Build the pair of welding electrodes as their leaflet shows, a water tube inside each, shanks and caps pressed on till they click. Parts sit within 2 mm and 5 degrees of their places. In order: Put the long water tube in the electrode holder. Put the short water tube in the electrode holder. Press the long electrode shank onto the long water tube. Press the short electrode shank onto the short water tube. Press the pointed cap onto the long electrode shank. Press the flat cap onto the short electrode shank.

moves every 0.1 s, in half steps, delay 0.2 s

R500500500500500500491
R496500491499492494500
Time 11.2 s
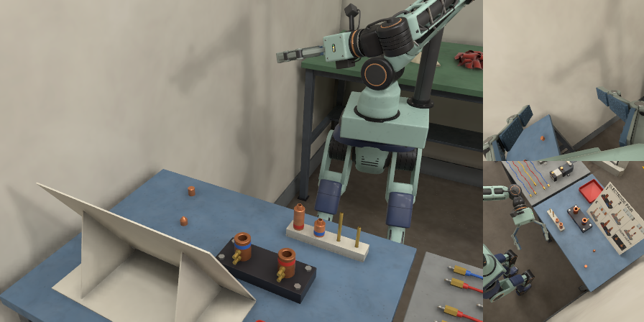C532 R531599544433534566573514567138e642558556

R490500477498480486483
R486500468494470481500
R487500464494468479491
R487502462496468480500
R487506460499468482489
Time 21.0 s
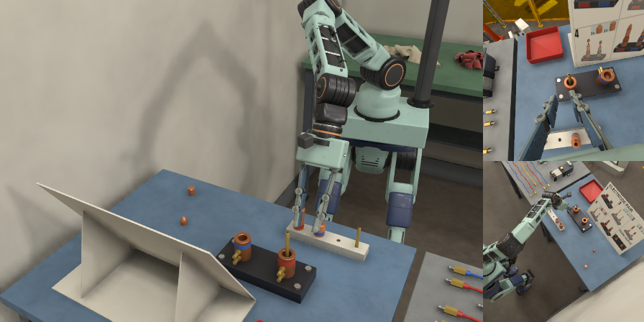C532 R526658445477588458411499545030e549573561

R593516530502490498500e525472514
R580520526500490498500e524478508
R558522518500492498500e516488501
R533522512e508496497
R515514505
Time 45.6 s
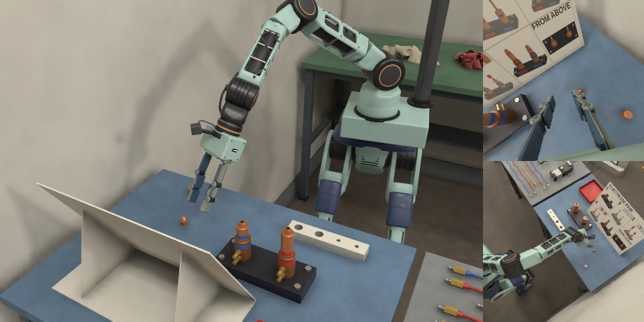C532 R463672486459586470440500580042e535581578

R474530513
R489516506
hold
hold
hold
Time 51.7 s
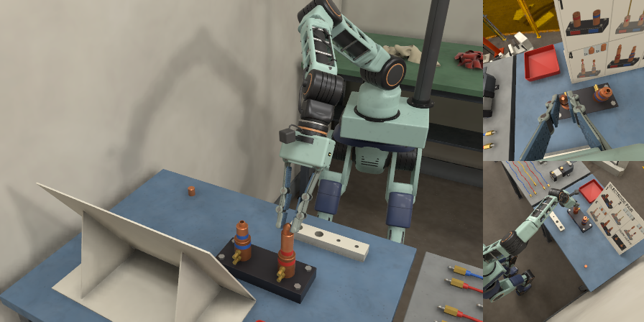C532 R515652438473584454414499551019e547578555

R500498500
hold
hold
hold
R502486510500504500510
R500474524500506500500
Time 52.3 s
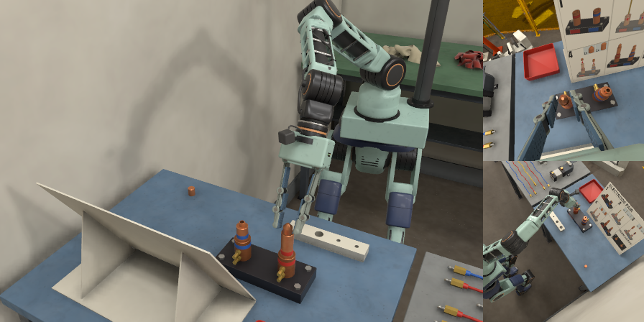C532 R515652438473585455414499551032e547579555

R487472553500512500500
R469484575500518500500
R453504586502518498500e494472558
R442524586502516498500e488484555
R436534585502516498500e489490551
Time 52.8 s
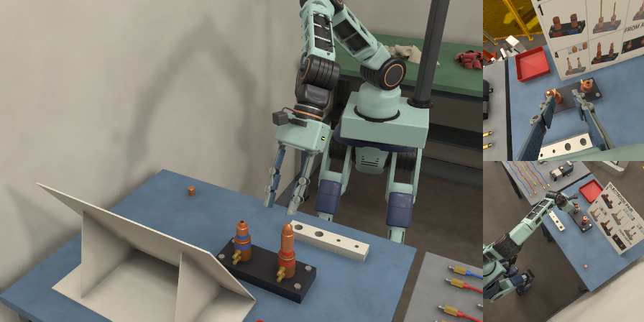C532 R511647450468585458420499560042e549571563

R438534584502516500500e492490548
R440532584502516500500
R438534584502516500500
R436536585502516500500
R438534584500516500500
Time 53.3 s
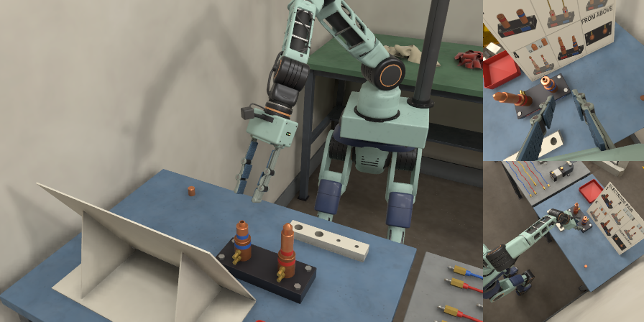C532 R496655471464586463428500570042e547568577

R438532584500516500500
R440532582502514500500
R438534584502516498500e484510535
R436534585502516498500e484512535
R436532587500516500500e486512533
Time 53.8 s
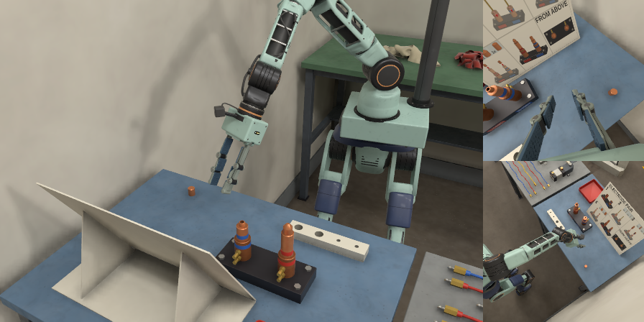C532 R478665497459586470440499580042e545567587

R440534582500516500500
R443536577502516500500
R447536568502516500500
R466534549500512500500
R481530528500506502500
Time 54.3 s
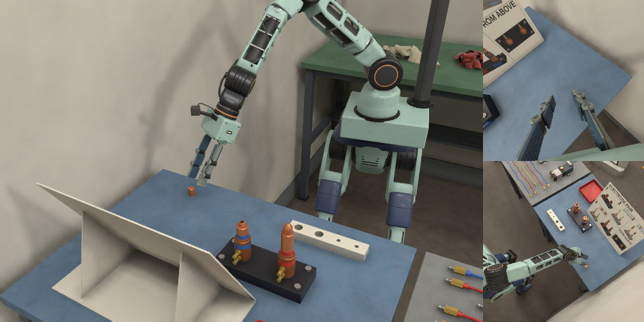C532 R461675519456587477453500588042e541571595

R494516509
R500506502
R500500500500502500500
hold
hold
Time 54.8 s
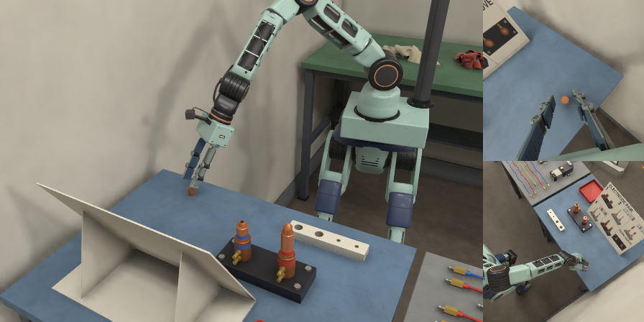C532 R457680524454586479457499590042e539573596

R500516500
R500534502
R502540500
R502534500
R500518500
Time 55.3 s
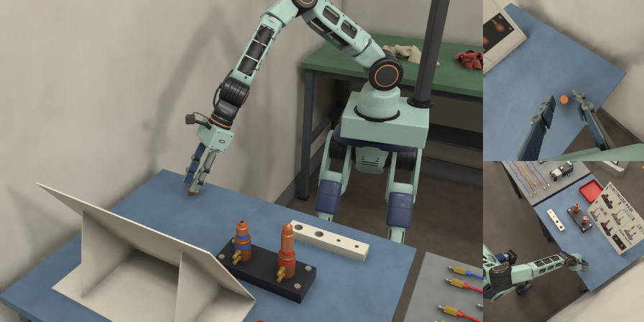C532 R457685525454587479458499591042e538574595

hold
R500500500
R500500500500500500460
R500500500500500500460
R500500500500500500460
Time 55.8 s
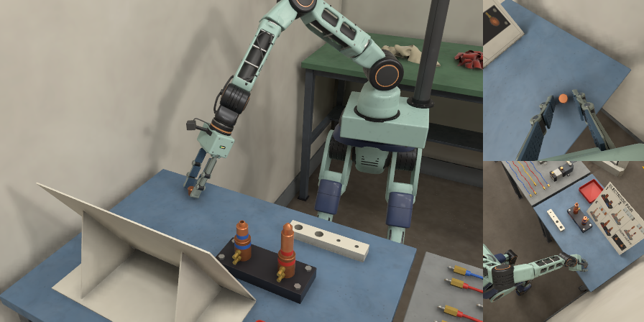C532 R457688524454586479458499591042e537576593

hold
hold
hold
hold
hold
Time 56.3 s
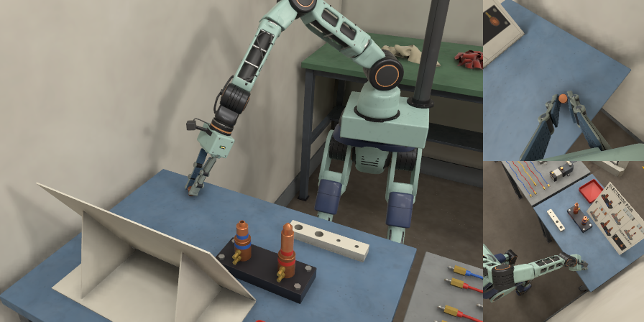C532 R457688524454586479457499590019e537576593

R500488500
R502476500
R505462493500496500500
R507452482500494500500
R518442462500492500500e511488504
R529440438502490500500e511488492
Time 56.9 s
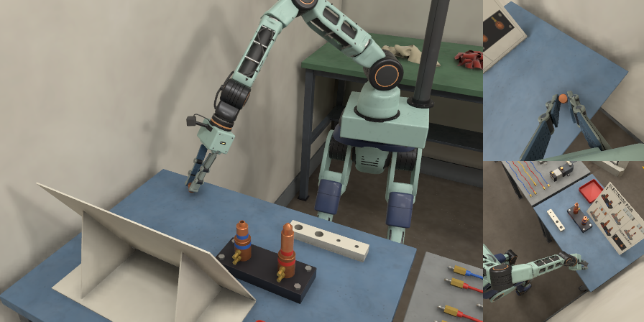C532 R458683524454586478456499590019e538574594

R537444422502486500500
R541450413500482500500
R543458411498480500500
R544462409498482500500
R546468408500484500500
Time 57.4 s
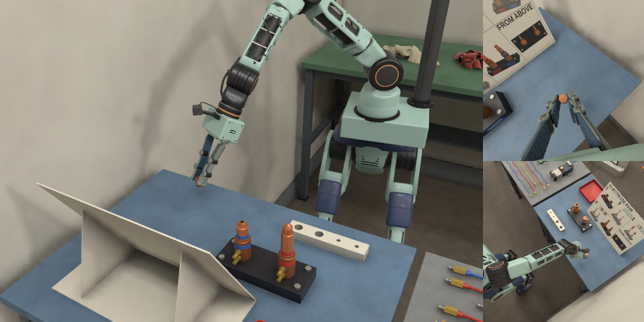C532 R466668507458587474446499584019e541571591

R546468404500484500500
R544470407498484500500
R544472407498484500500
R544472407498482502500
R544474407498482502500e497524450
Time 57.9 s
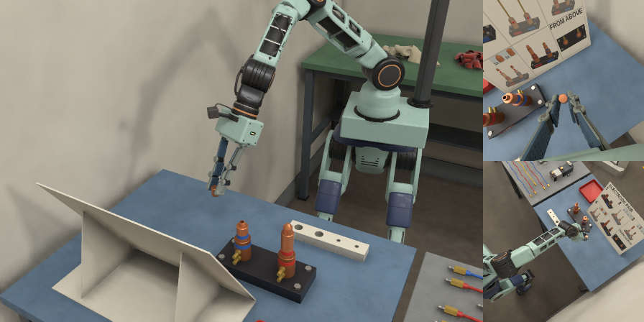C532 R477660484462587468435499576019e541573580

R543478411498484500500
R538484420500488500500
R530494440500492500500
R520502462
R507504482
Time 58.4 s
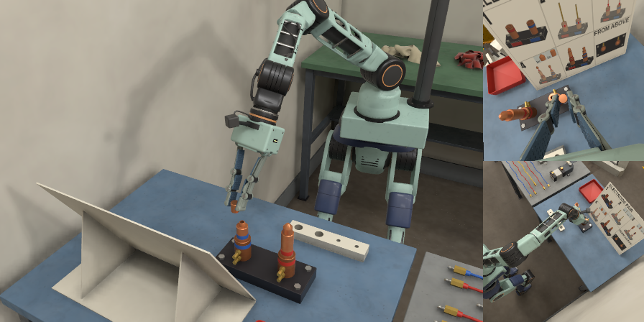C532 R488653459467587462424499565019e541579566

hold
hold
hold
R500504500
R502510500
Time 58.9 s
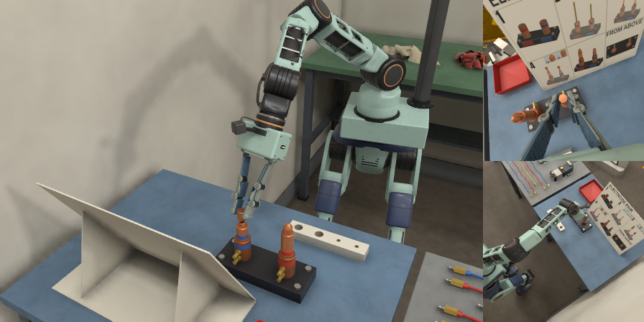C532 R492653452468587462422499563019e542580562

R502514500
R500516500
R500518500
R500522500
R500522500
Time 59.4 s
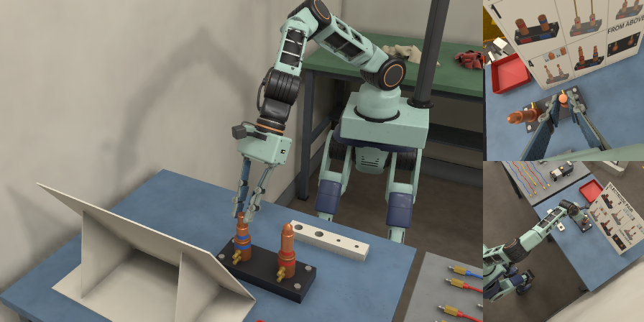C532 R492657452468586461422499563019e541581561

R500524500
R500524500
R500524500502500498500
hold
hold
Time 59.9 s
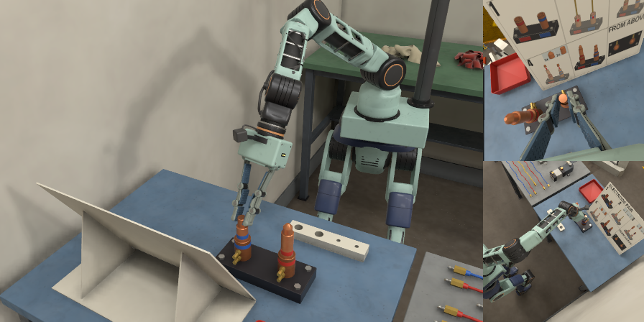C532 R492658452467586460422499563019e541581561

R500514500
R500504500504500497515
R500502500504500497513
hold
hold
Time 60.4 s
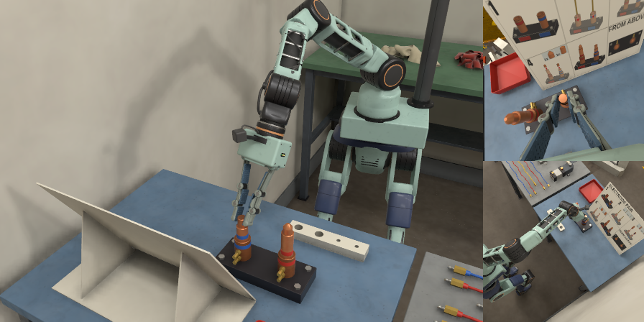C532 R492658452468586461422499563022e541581562

hold
hold
R505486507500500500528
R511468514
R519446525
R526430532
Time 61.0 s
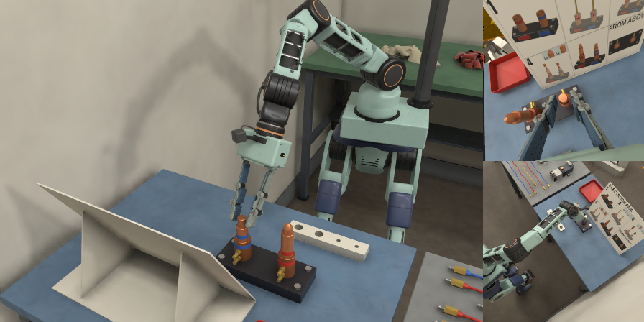C532 R492657452468587462422499563034e541581562

R529424535e520456541
R528428532
R521446525
R513464516
R505484507
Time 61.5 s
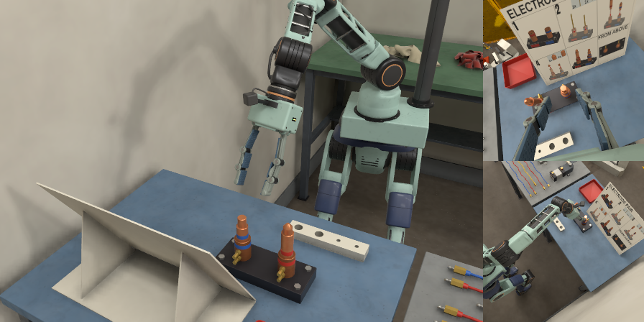C532 R499640461468586461422499563060e547570571

R502496502
hold
hold
hold
hold
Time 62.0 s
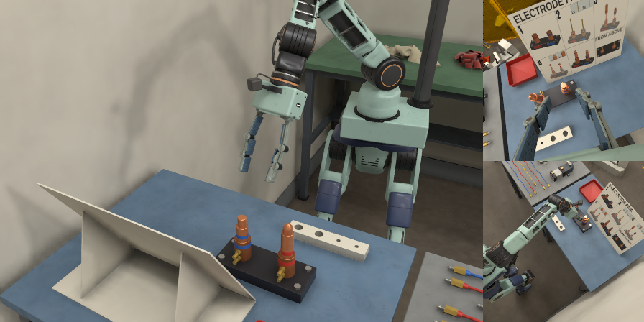C532 R501635463468587462422500563060e549567573

hold
hold
hold
hold
hold
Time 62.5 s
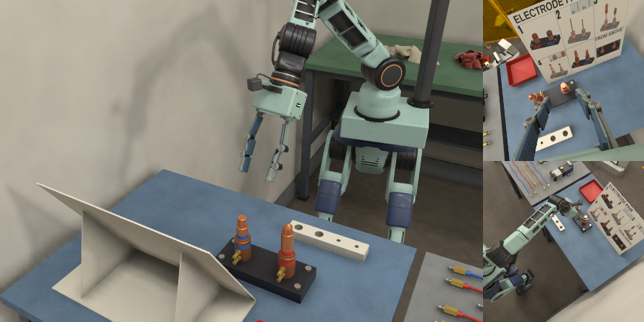C532 R501635463468587462422500563060e549567573

done
